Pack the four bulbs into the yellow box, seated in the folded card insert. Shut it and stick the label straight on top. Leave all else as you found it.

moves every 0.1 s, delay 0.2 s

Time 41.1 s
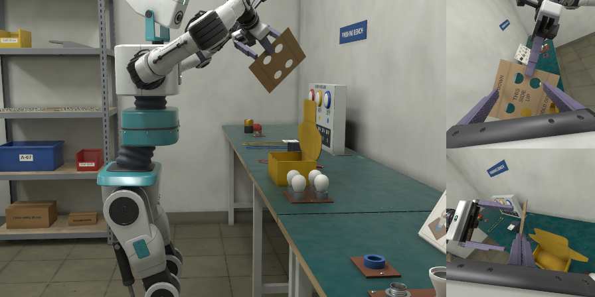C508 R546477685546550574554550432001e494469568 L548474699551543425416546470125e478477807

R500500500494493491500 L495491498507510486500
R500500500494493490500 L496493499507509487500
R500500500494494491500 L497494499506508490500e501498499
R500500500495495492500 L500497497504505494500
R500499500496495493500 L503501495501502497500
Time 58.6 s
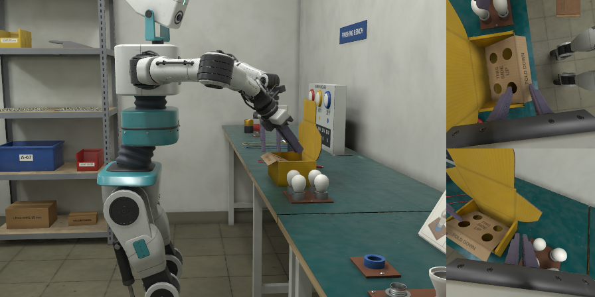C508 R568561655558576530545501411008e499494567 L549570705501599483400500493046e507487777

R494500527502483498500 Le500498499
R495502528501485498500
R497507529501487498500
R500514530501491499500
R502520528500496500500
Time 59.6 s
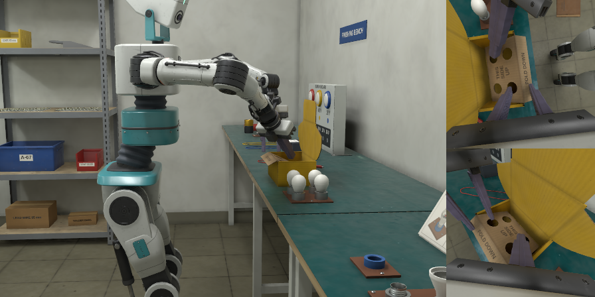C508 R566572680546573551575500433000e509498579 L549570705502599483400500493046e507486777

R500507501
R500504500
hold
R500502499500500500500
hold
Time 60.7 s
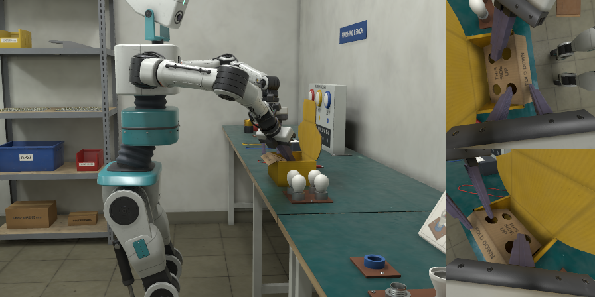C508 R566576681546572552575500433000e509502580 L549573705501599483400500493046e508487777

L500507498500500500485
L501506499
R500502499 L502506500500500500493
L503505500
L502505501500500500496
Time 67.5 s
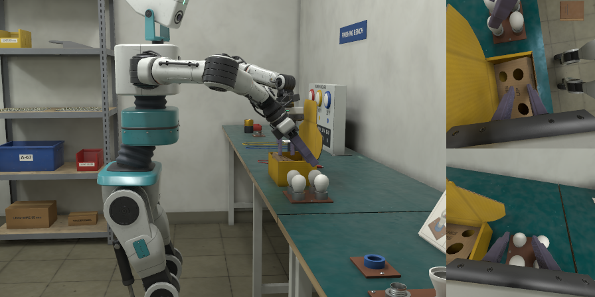C508 R577569637561579504506500400062e502496570 L562573689501598483400500494035e514491758

R509530501 L499522500
R507523502 L499518500
R504513500500500499478 L500514500
R502505500e501500501 L500510500
L500506500e500499499
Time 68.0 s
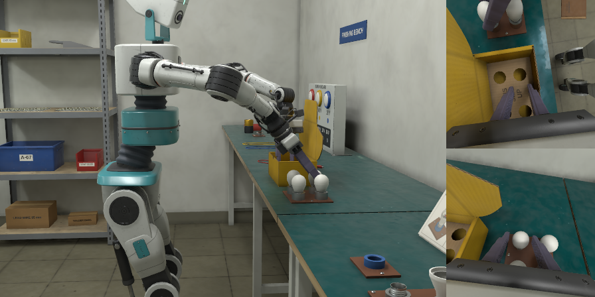C508 R581582637561579504506500400062e504502573 L561584689501598482400500494038e514497757

L499506500
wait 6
R501501500
hold
hold
L499506497
L500506494
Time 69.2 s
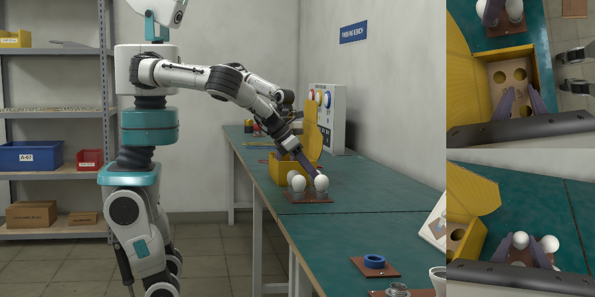C508 R581582637562578504506500400044e505502574 L561585689502598482400500494038e515497756

hold
hold
hold
L499506494
hold
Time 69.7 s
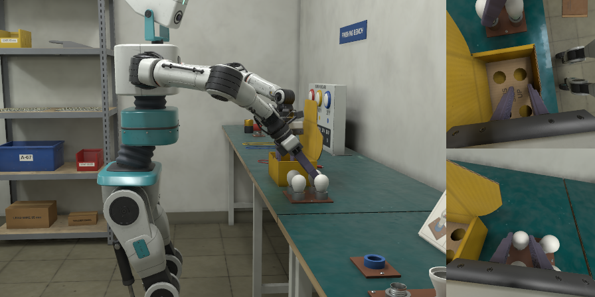C508 R581582637562578503506500400044e505502574 L561585689501599484400500493038e515497755

hold
L500506494
hold
hold
L499506494
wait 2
L499506494
hold
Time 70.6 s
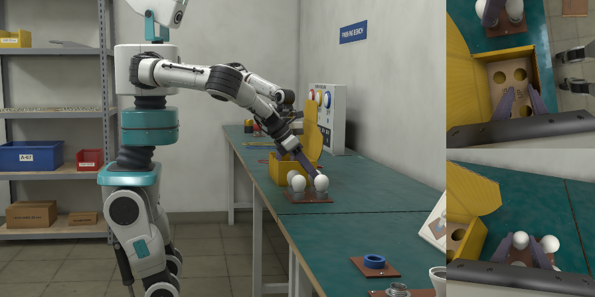C508 R581582637562578504506500400044e505502574 L561585688501599484400500494038e515497755

hold
L499506497
R501500499 L499505499
R501495500 L499501500
R501487500 L499493500
R500473500 L498478499
R500461501 L497463500
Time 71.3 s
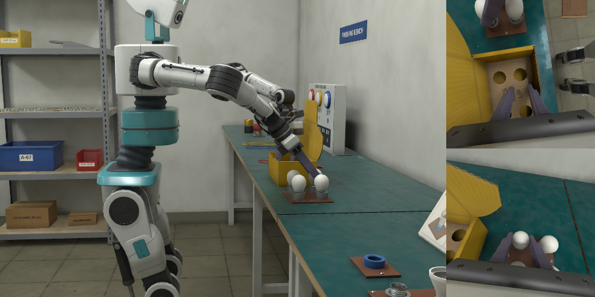C508 R581581637562579504506500400044e505502574 L561585688501599483400500494038e515497755

R499458508e502478500 L497456504
R499460517 L498456510500500500503
R498471530 L500460520499500500500
R496482542 L503464529498500500504
R496491550500500500500e523494537 L505468537498500501500
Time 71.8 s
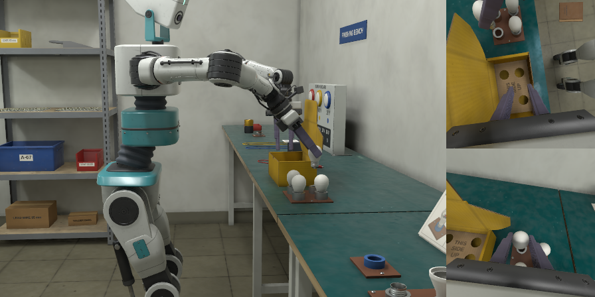C508 R581561642562578504506500400044e505493573 L560564691502598482400501494038e513487760

R496497553 L506471541498500500500
R496500554 L505472542498500500500
R495501554 L505472542498500500500
R495500554 L506471541498500500500
R495500554 L507472541498500500503
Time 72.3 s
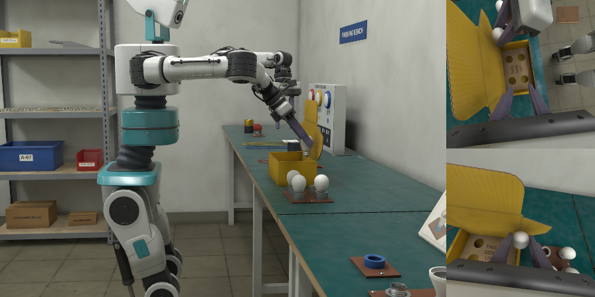C508 R579557670561579503506500400044e516491594 L563547712502598478400501493042e507481776

R496501553e507500549 L510475538498500501500e493497510
R496504550 L516481535e495494503
R497512542 L525489527499500500500
R497520532 L532497518
R499521520 L529504510
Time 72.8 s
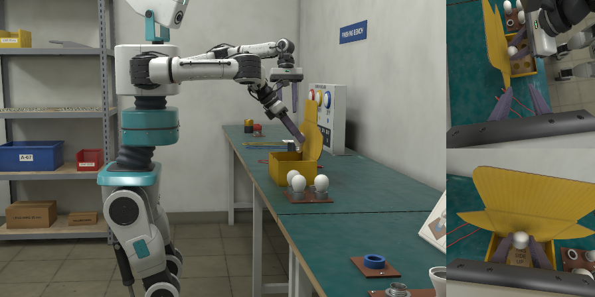C508 R576559698561579503506500400044e522493621 L569534733502597474400500493045e501478784

R499518510 L521504505
R499510503 L510502502
L503501500
hold
hold
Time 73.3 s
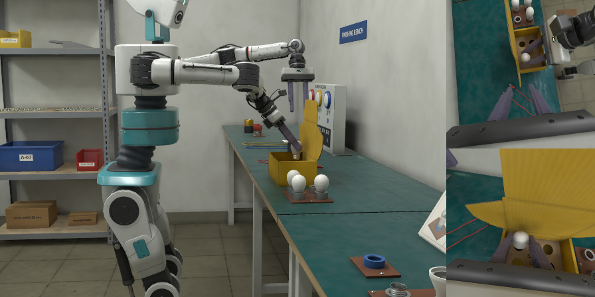C508 R575567706562579504506500400044e521498631 L580534737502597474400500493045e507479775

hold
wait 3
R500505500
R500512500
R501522500
R501527499
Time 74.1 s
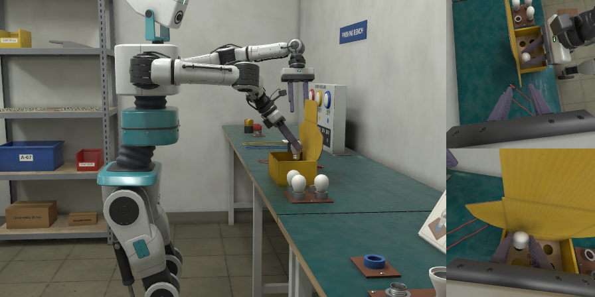C508 R576568706562579504506500400044e521499631 L580535737502597474400500493045e507479775

R501526499
R500521499
R500514499
R500507500500499500511
hold
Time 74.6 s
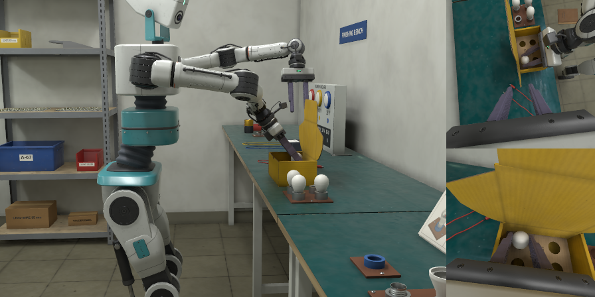C508 R576580705561579504506500400044e520506632 L580535737502597474400500493045e507479775

R500501500
hold
hold
hold
hold
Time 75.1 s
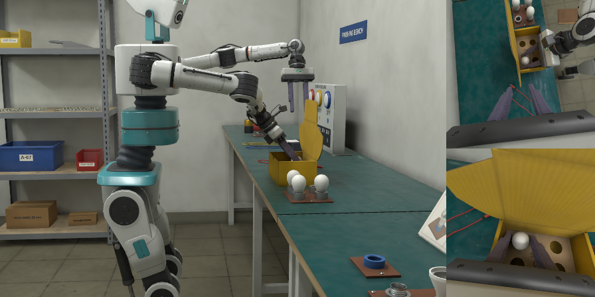C508 R576582705561579504507500400055e520507632 L580535737502597474400500493045e507479775

hold
R498493500
R495484500
R494472498
R493464495
R495467485
R498476473500500500503e503481473
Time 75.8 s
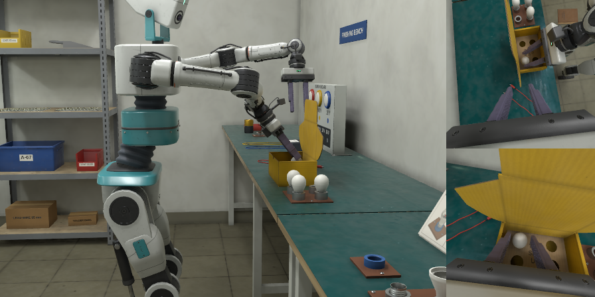C508 R574573705562579504507500400055e521503631 L580535737502597474400500493045e507479775

R501487461
R503495453500501500504
R504499449
R504499449
R504499449
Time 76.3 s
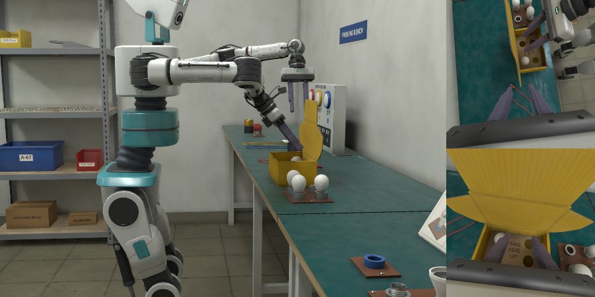C508 R573564686562578504506501400059e521495613 L580535737502597474400500493045e507479775

R504499449499500501503e485493455
R504499449e482492456
R504498450500500500500e479496457
R503500450e477498459 Le500499500
R504501449e475497463
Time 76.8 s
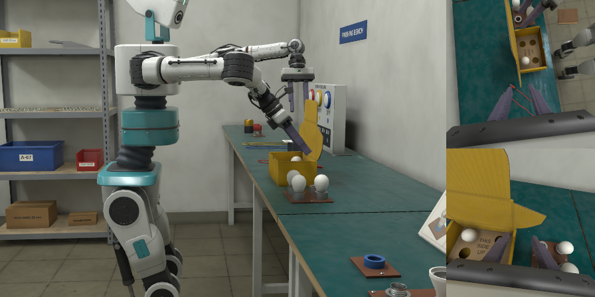C508 R575563661562579504507500400062e514493588 L580534737502597474400500493045e507479775

R504504450
R504505450
R503509452
R503510456
R503509467
